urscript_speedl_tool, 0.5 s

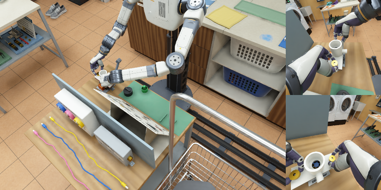R -387 1065 1017, 3 91 -42, -100 -1 -8, 13, tips 15 27 124, 15 65 125, 7 45 63, -10 43 56, -22 42 51. L -296 1064 936, 9 91 41, 97 0 -22, 10, tips 14 -30 123, 15 -64 125, 7 -45 63, -10 -43 56, -22 -42 50. Base. Camera 1146, -7 79 61, 100 8 0

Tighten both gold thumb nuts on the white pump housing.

speedl(in_tool([0.002, 0.000, 0.003, 0.78, -0.01, -1.67]), a=5) # right
rq_move(207) # right
set_thumb([0.000, -0.004, 0.000]) # right
set_index([0.000, 0.006, 0.000]) # right
set_middle([0.000, 0.000, 0.013]) # right
set_ring([0.000, -0.005, 0.012]) # right
set_little([0.000, -0.003, 0.010]) # right
speedl(in_tool([0.001, 0.001, 0.000, 0.00, 0.00, 0.00]), a=5) # left
rq_move(255) # left
set_thumb([0.000, 0.000, 0.000]) # left
set_index([0.000, 0.000, 0.000]) # left
set_middle([0.000, 0.000, 0.000]) # left
set_ring([0.000, 0.000, 0.000]) # left
set_little([0.000, 0.000, 0.000]) # left
set_base([0.000, 0.000, 0.000])
